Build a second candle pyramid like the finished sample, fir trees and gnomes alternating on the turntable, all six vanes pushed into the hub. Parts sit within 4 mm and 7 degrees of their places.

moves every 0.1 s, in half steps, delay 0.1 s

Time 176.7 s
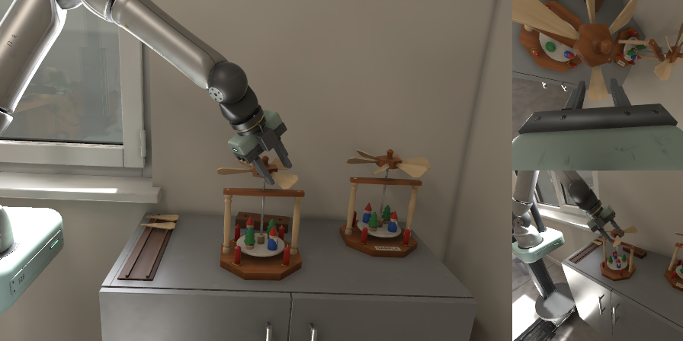C517 R514566459548583528567444549044e407475455

R400492522490476512500e434470474
R399498525488474512500e438472468
R400502527488474512500e442474464
R400510531488474512500e449480465
R402520537486472513500e460486473
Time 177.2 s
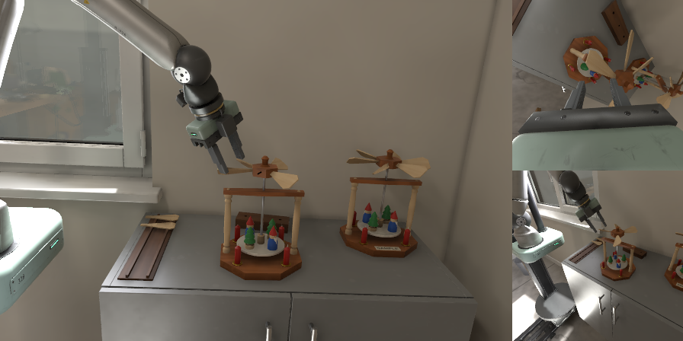C517 R488564465533590529559456568044e389467446

R409530542486470511500e473494491
R421542548486470511500
R430554552485472510500
R442562555484474508500
R449566556486474507500
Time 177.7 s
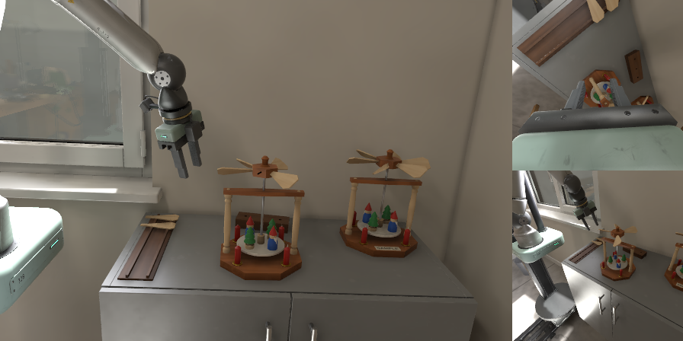C517 R464574478517596523541472587044e382466446

R456572555486474507500
R457572554486474507500
R458570556485474505500
R458570556487474504500e497546575
R458572556487476506500
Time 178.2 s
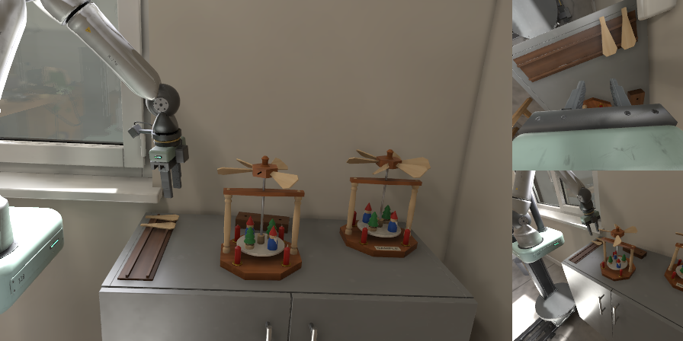C517 R451593493506599511519488597044e383475466

R459572553487476506500
R464572549487478504500
R475562535490484503500
R488548517496492502500
R497530504
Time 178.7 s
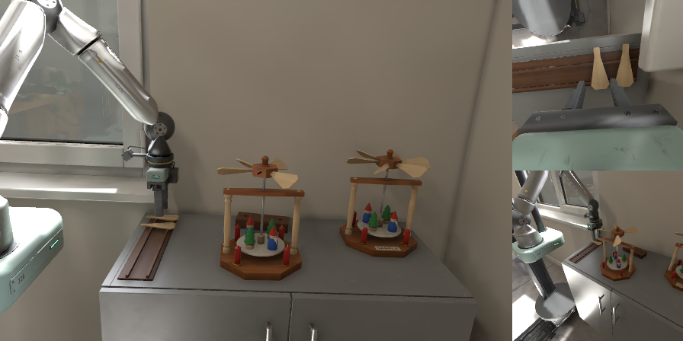C517 R441613507500600500498500600044e383488484

hold
hold
hold
hold
R500516500
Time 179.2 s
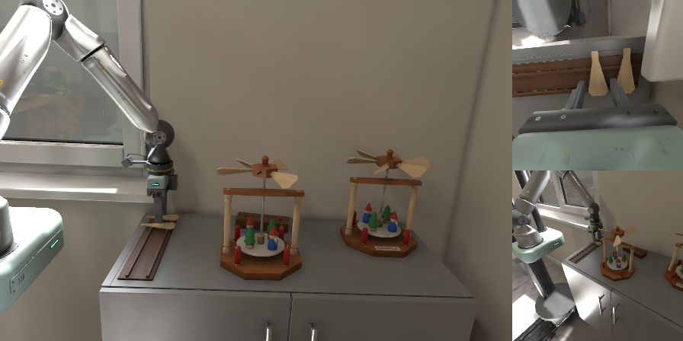C517 R441616507500600500498500600044e384490486

R500530500
R502530499
R500524500
R500516500
R500508500
